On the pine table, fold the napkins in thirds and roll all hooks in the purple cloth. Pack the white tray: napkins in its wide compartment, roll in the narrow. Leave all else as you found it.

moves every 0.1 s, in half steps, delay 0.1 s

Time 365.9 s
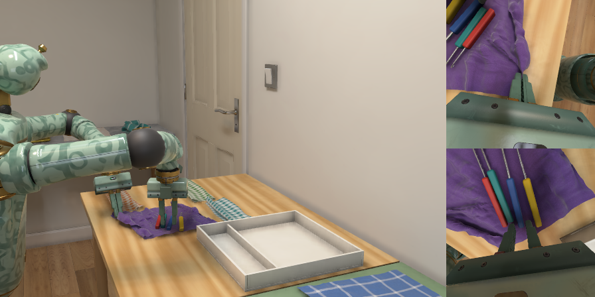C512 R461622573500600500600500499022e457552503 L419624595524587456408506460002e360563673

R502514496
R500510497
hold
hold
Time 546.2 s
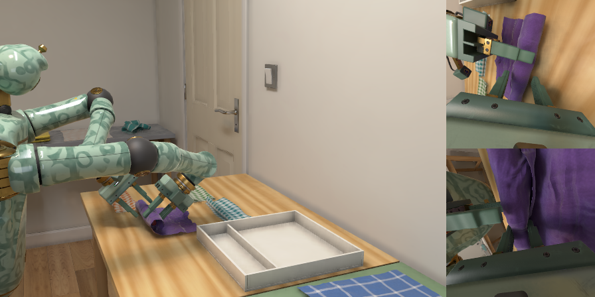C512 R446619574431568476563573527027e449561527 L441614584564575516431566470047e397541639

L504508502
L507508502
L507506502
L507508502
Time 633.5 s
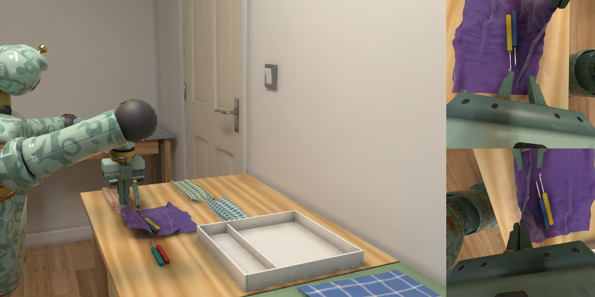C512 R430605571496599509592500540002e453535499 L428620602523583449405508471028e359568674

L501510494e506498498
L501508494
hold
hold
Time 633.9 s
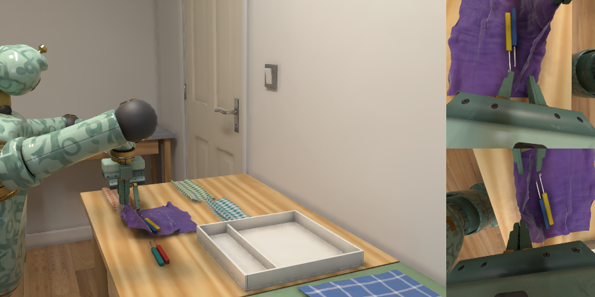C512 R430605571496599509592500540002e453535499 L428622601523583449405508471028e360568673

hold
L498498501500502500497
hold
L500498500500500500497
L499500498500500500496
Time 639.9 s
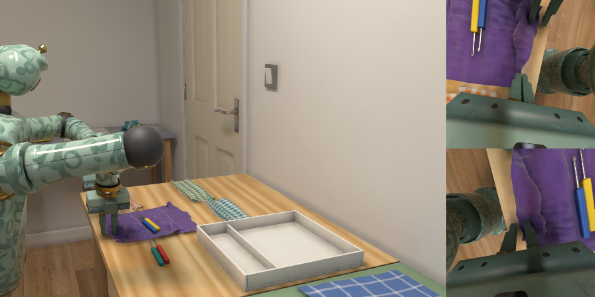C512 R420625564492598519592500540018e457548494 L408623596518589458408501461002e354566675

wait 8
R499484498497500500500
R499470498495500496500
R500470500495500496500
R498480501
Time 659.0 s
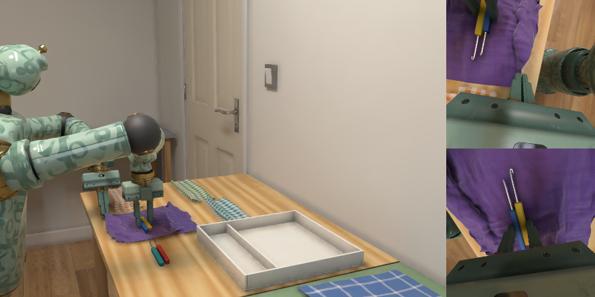C512 R442624578500600500592500539024e453545512 L408623596518589458408501461002e354566675

R497502500
R499504498
R499504498
hold
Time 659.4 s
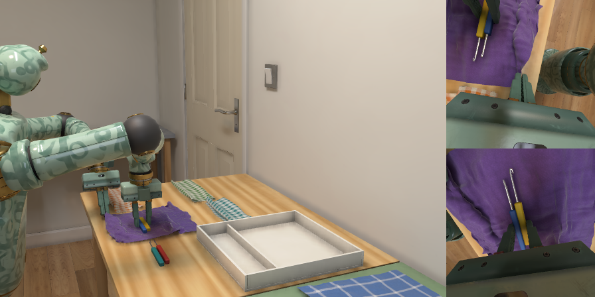C512 R441625578500600500592500538024e453545512 L408623596518589458408501461002e354566675

hold
hold
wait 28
R500500500500500500508
hold
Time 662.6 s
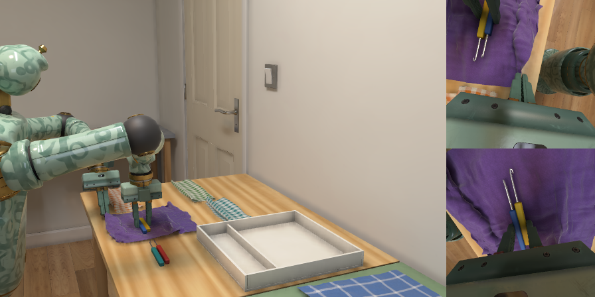C512 R441625579500600500592500538033e453546512 L408623596518589458408501461002e354566675

hold
R499498498
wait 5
R499494498
R499488498
R500478500
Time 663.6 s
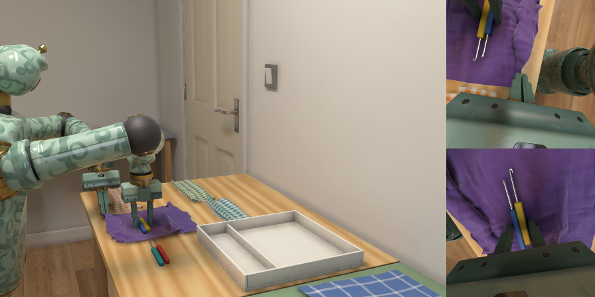C512 R441625578500600500592500538032e453545512 L408623596518589458408501461002e354566675

R500472500
R500466500
R499468498
R499480498
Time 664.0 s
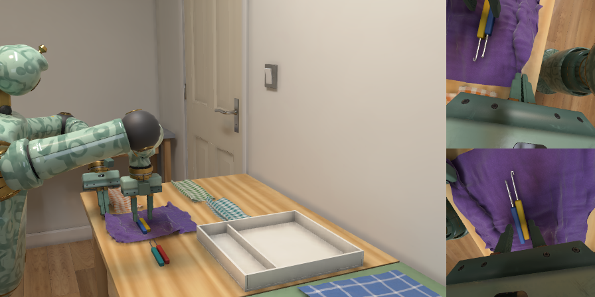C512 R441619578500600500592500538032e453541511 L408623596518589458408501461002e354566675

hold
hold
R509492475
R518486451
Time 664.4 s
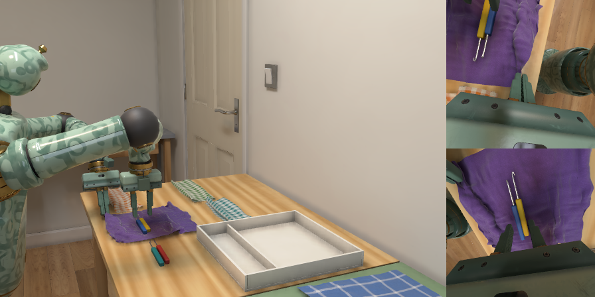C512 R441617578500600500592500538032e453540509 L408623596518589458408501461002e354566675

R522486437
R522490440
R522492440
R522494440e500486442
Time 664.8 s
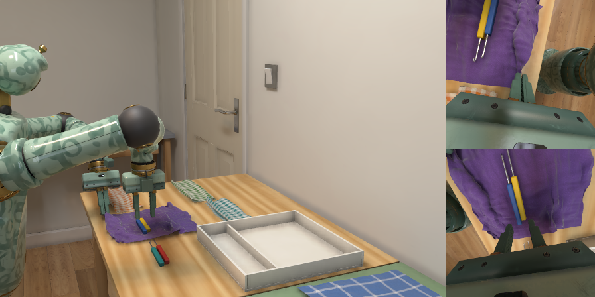C512 R446615565500600501592500538032e455538495 L408623596518589458408501461002e354566675

R522494440 L500498500503500500500
R522498440497498500500 L500498500e504492499
R522502437 Le503494498
R523506432
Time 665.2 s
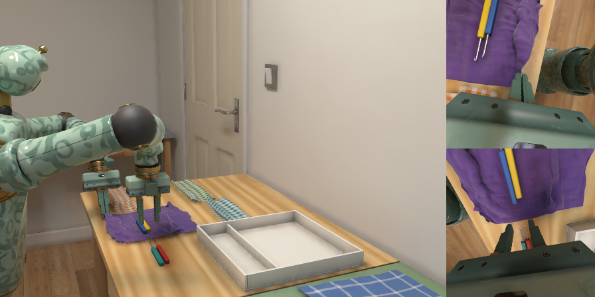C512 R451614553500600500592500539032e454536483 L409622596518589459408501461002e355565675

R525510428
R526514426
R526518429
R522516437
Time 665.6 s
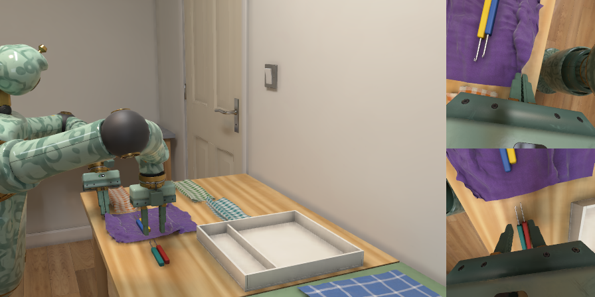C512 R456617537500600500592500539032e452539468 L409622596518589459408501461002e355565675

R516512452
R510508470
R505504486500498500500
hold
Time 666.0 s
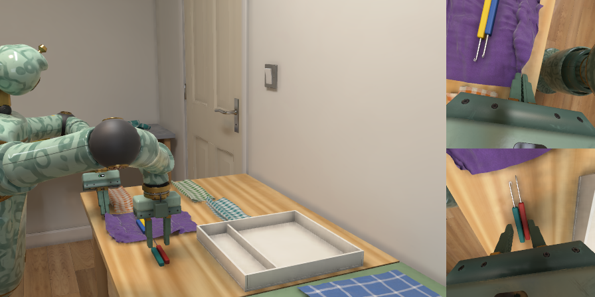C512 R459619529500600500592500539032e450540461 L409622596518590459408501461002e355565675

R499500498
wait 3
R500502500
R500506500500502500500
R500510500
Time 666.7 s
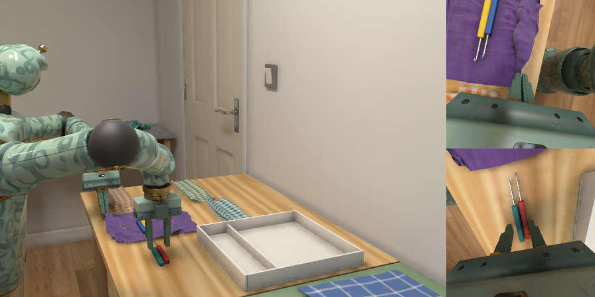C512 R460620528500600500592500540032e450541461 L409622596518590459408501461002e355565675

R499510498500502500500
R499510498
R499510498500502500500
R500510500
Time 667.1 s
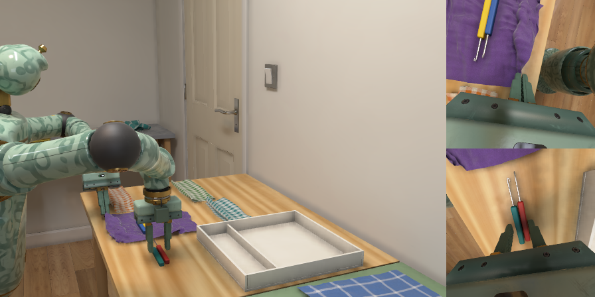C512 R460622528500600500592500539032e451542462 L409622596518590459408501461002e355565675

R500510500500502500500
R500510500
R499510498502502499500
R499508498
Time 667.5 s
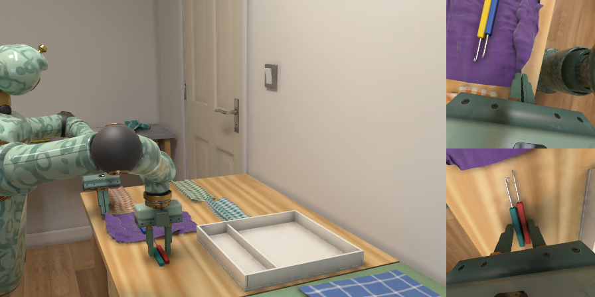C512 R460625528500600500593500537032e451543462 L409622596518590459408501461002e355565675

R499504498500502500500
hold
hold
R498498501500500500497
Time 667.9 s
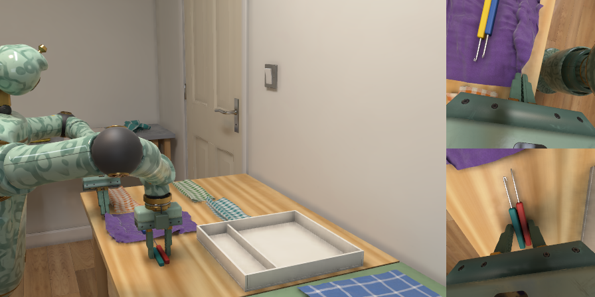C512 R460626528500600500593500536032e451544462 L409622596518590459408501461002e355565675

hold
hold
R499498498500500500497
hold
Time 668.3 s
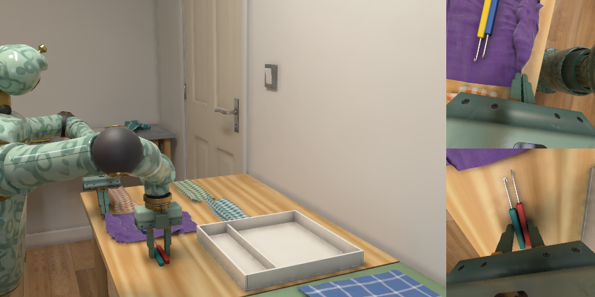C512 R460626528500600500593500536026e452544462 L409622596518590459408501461002e355565675

R499498498500500500497
hold
R500500500499500498497
hold
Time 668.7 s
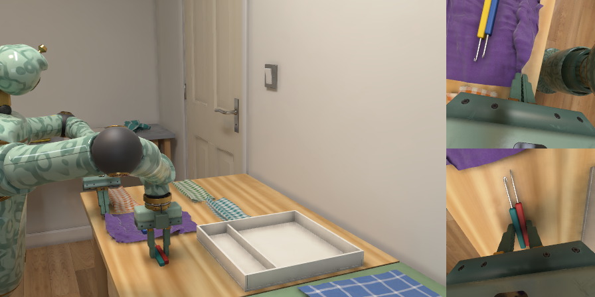C512 R460626528500600500593500536025e452544462 L409622596518590459408501461002e355565675

R500500500500500500500
hold
hold
hold
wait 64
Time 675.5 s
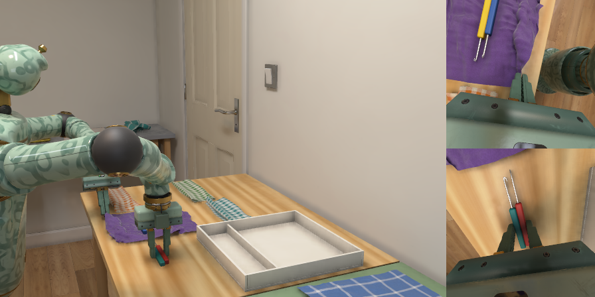C512 R460626528500600500593500536024e452544462 L409622596518590459408501461002e355565675

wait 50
R499490498
R499480498
R500476500
R500478500
R500482500
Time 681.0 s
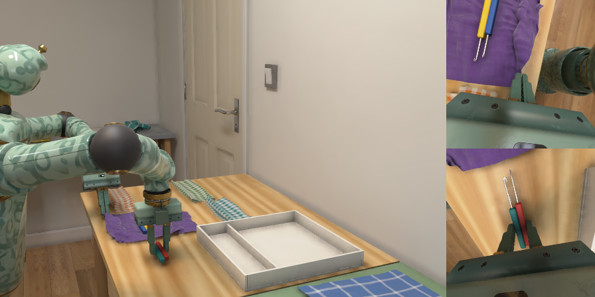C512 R460622528500600500593500537024e451542461 L409622596518590459408501461002e355565675

R498484501
R496486511
R490486523
R483488541
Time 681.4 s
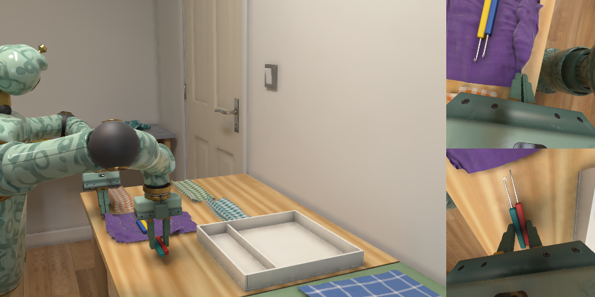C512 R459619530500600500593500536024e451540463 L409622596518590459408501461002e355565675

R477488556
R474490568500498500500
R472492572e512486574
R472494572e509490574
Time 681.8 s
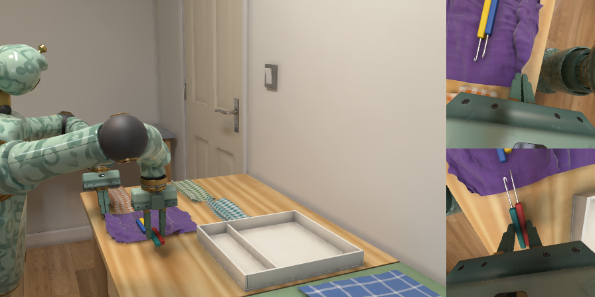C512 R455617542500600500593500537024e454538477 L409622596518590459408501461002e355565675

R472494572
R471498570
R473500569
R472502572
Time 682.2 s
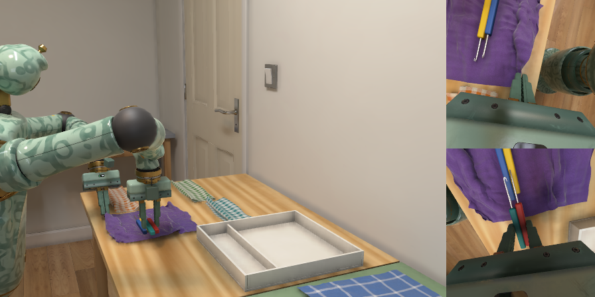C512 R449616557500600499593500537024e455538492 L409623596518590459408501461002e355565675

R469504574503498500500
R471506570
R475506562
R481506547
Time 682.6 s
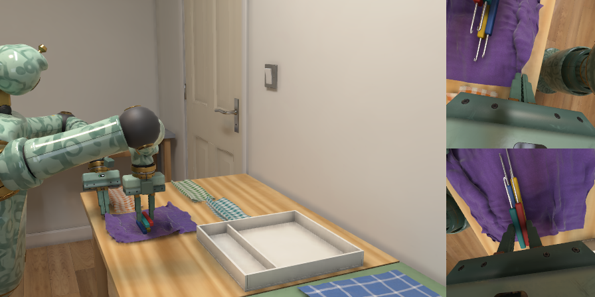C512 R444617573500600500593500538024e454540507 L409622596518590459408501461002e355565675

R486506531
R494508515
R498508504
R500506500500500500500
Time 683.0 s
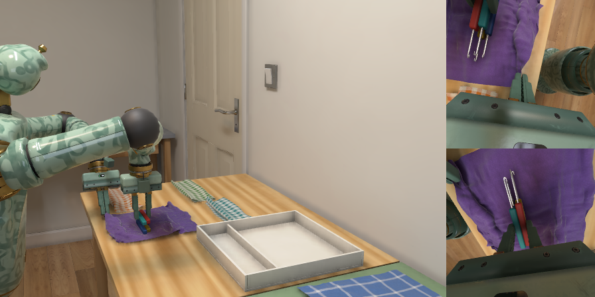C512 R441619579500600500593500538024e453542511 L409622596518590459408501461002e355565675

R499506498
hold
hold
hold
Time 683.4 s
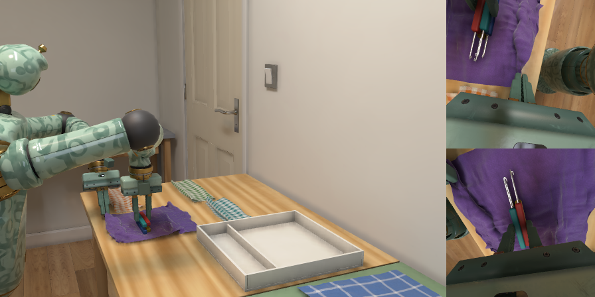C512 R441620578500600500593500538024e453543512 L409622596518590459408501461002e355565675

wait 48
R500502500
R500504500
R499504498
R497504500
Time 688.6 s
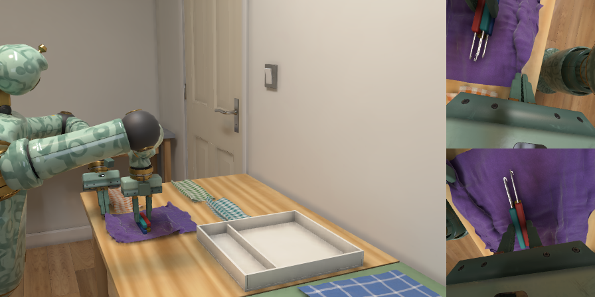C512 R441621578500600500593500538024e453543512 L409622596518590459408501461002e355565675

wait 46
R499500498
hold
hold
R500500500500500500508
hold
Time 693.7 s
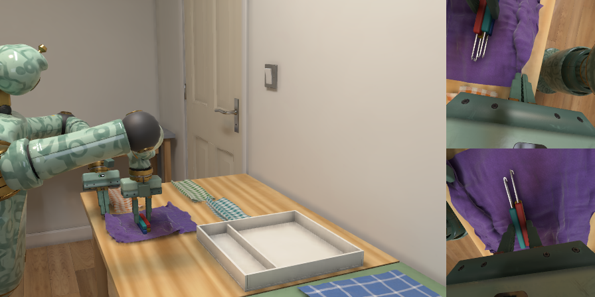C512 R441622578500600500593500538024e453543512 L409622596518590459408501461002e355565675

hold
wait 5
R499498498
R499494498
R500490500
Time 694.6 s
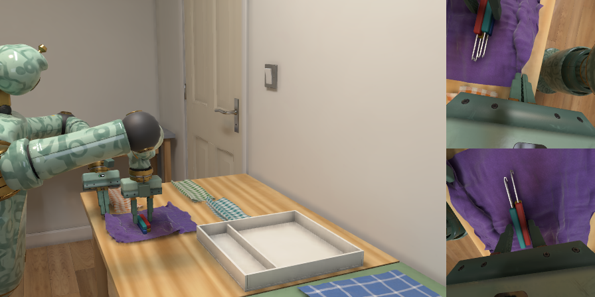C512 R441622578500600500593500538032e453543512 L409622596518590459408501461002e355565675

R500486500
R500482500
R499480498
R499478498
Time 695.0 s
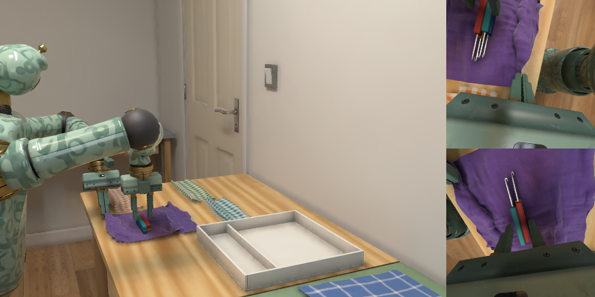C512 R441618578500600500593500538032e453541511 L409622596518590459408501461002e355565675

R500480500
R499484498
R495486484
R490488467
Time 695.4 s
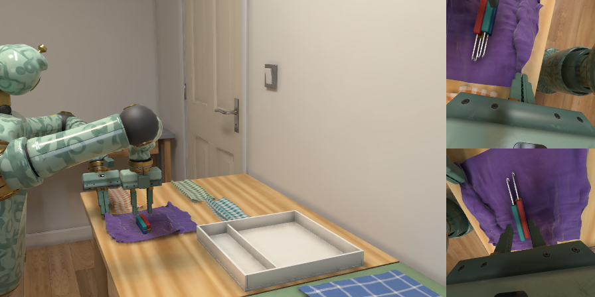C512 R441615577500600500593500538032e453539509 L409623596518589459408501461002e355565675

R484490449
R481492439
R482494443
R485496458
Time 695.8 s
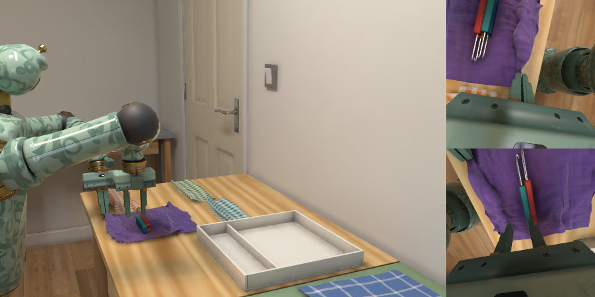C512 R437613566500600501593500538032e454537499 L409622596518589459408501461002e355565675

R490498477
R497498492
hold
hold
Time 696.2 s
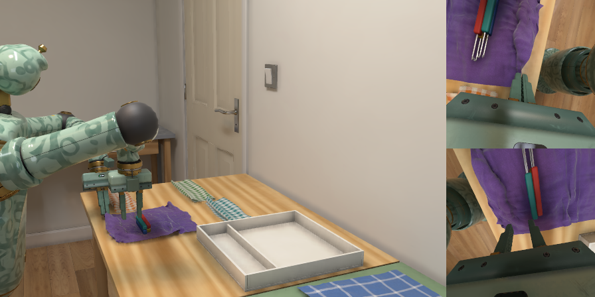C512 R436613563500600500593500538032e454536497 L409622596518590459408501461002e355565675

hold
R485510484500498500500
R471520466500498500503
R469522460
R473520465
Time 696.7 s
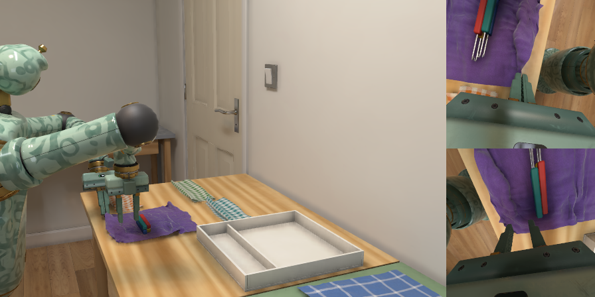C512 R433616559500600500592500539035e455538494 L409622596518589459408501461002e355565675

R475516471500498500500
R479514476
R487508483
R491506489
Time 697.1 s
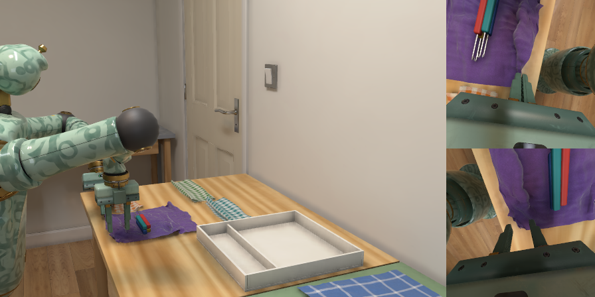C512 R428620553500600500592500540035e455539492 L409622596518589459408501461002e355565675

hold
hold
hold
hold
hold
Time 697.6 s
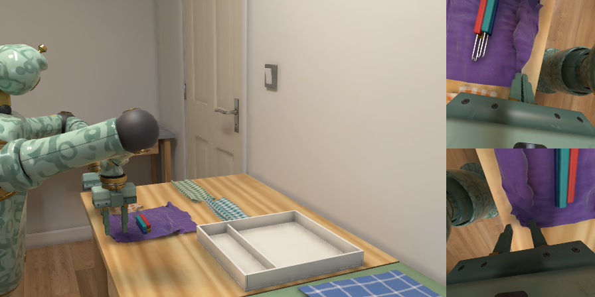C512 R428620552500600500592500540035e455539491 L409622596518590459408501461002e355565675

R497500500500500500497
R493502501e499496506
R488504501e499498511
R488504501500500500497e499500511
R490506500
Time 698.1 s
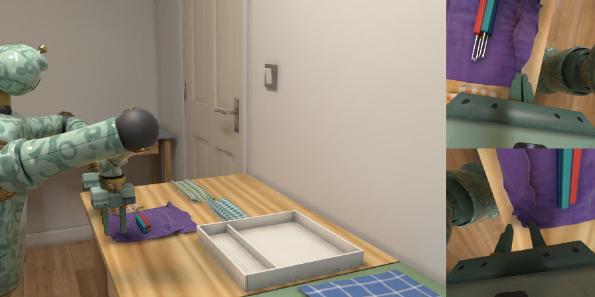C512 R426621553500600500592500540029e455539493 L409622596518590459408501461002e355565675

R490508500
R493508501
R496508501
R497510500
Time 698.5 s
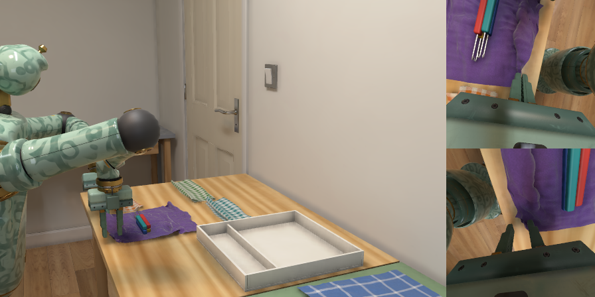C512 R425623553500600500592500540029e456540494 L409622596518590459408501461002e355565675

R499510498
R500510500
R498510501
R498508501
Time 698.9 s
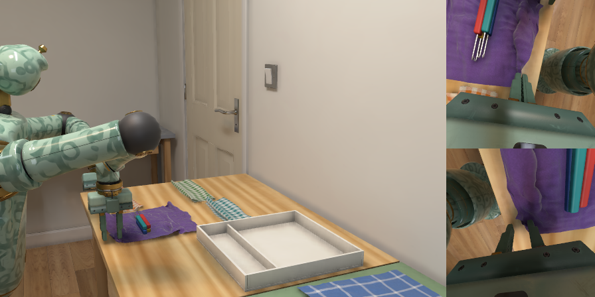C512 R425625553500600500592500539029e456542495 L409622596518590459408501461002e355565675

R499504498
hold
hold
R500498500500500500497
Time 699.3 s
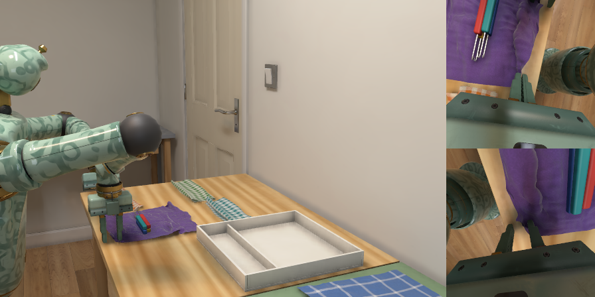C512 R424626553500600500592500540029e456542495 L409622596518590459408501461002e355565675

hold
R503500500500500500497
R504500502
R504500502500500500497
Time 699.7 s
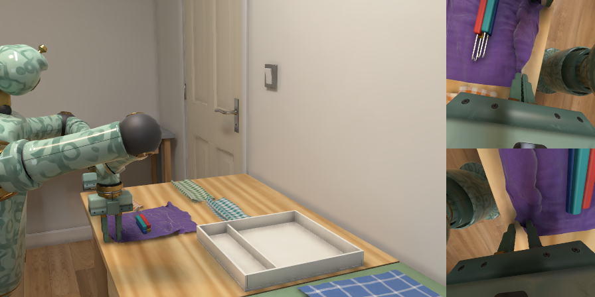C512 R425626553500600500592500540023e456542495 L409622596518590459408501461002e355565675

hold
R503500500500500500497
hold
R503500500500500500497
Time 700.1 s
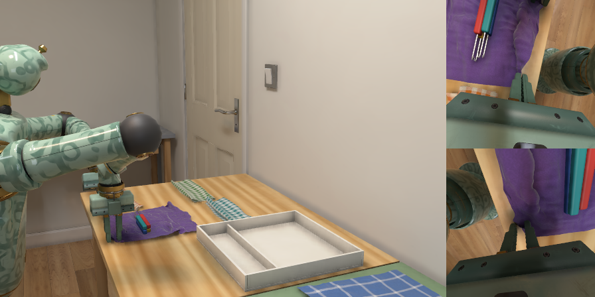C512 R426626553500600500592500540017e456542495 L409622596518590459408501461002e355565675

R501498502
R501498502500500500497
hold
R500500500500500500497
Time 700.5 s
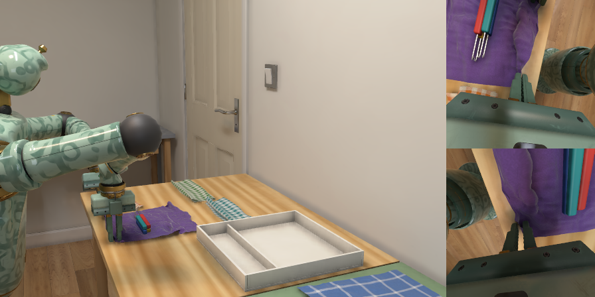C512 R426626554500600500592500540011e456542495 L409622596518590459408501461002e355565675

hold
R500500500500500500497
hold
R499498498502500499505
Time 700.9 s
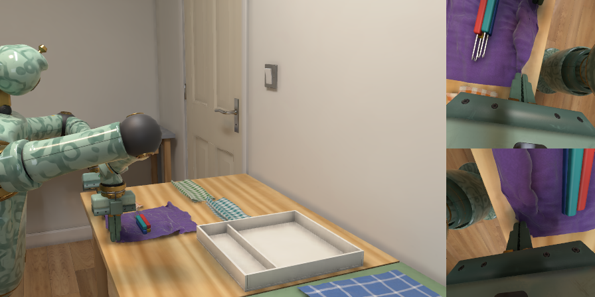C512 R426626554500600500592500540002e456543495 L409622596518590459408501461002e355565675

hold
R500498500500500500497
R500500500
hold
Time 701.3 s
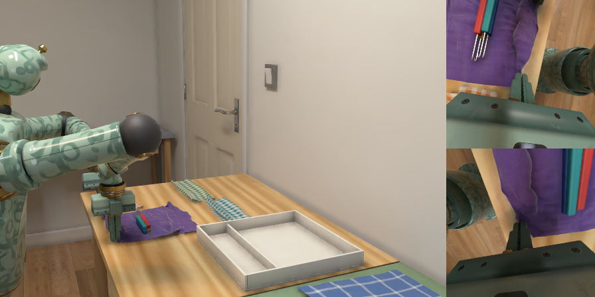C512 R427626554500600500592500540002e456542495 L409622596518590459408501461002e355565675

hold
hold
R500500500500500500507
hold
hold
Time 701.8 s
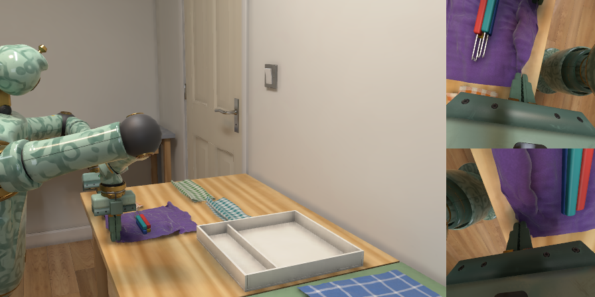C512 R427626554500600500592500540002e456543495 L409622596518590459408501461002e355565675

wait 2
R503492500 L503496500498500501500
R507484502498500501500 L507494502497500502500
R508482504498500504500 L510492503498500504500
R509482505498500504500 L510490503498500504500
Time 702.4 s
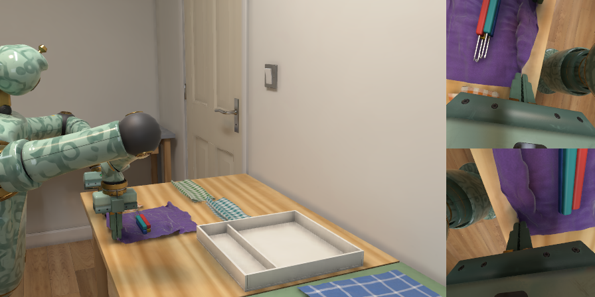C512 R428624554498600499592502540002e456541494 L410622596517589458408499461002e356565675

R512482506498500504500 L512490503498500507500
R514482505498500504500 L514490505498500507500
R514482505498500507500 L514488505498498507500
R515482506496500508500 L513486507496498508500
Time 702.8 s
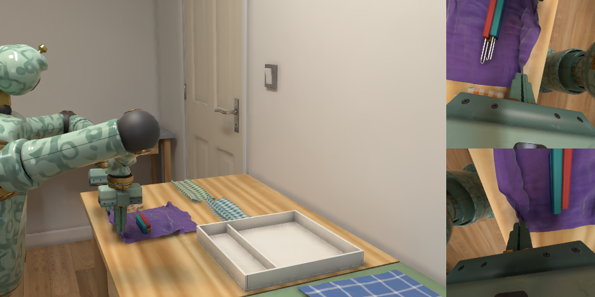C512 R431620556494600498592506540002e456540493 L413619597513589457408494461002e358564674

R518482507495500509500 L516484508496500508500
R518482507495500509500 L519482508495500509500
R519482508496500511500 L521482507496500511500
R519484508496500511500 L521482507496500511500
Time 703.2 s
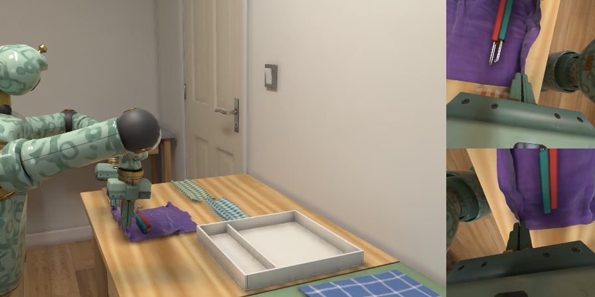C512 R435616557487599495591514539002e455540493 L417616599506588454409486461002e360563673

R522486508494500512500 L522484508495500514500
R526486510494500515500 L524486512492500516500
R527486512492500516500 L527488512492500516500
R527488512492500516500 L526488510492500516500
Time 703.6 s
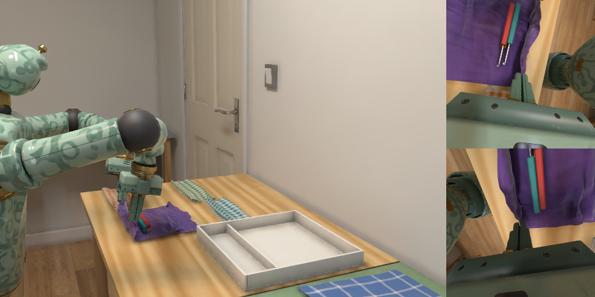C512 R440613559476597490589526538002e455540496 L422613601496586449411474462002e365562671

R522490508494500515500 L521490507495500514500
R515494506496500511500 L515492506497500510500
L507496502498500504500
L501498502498500501500
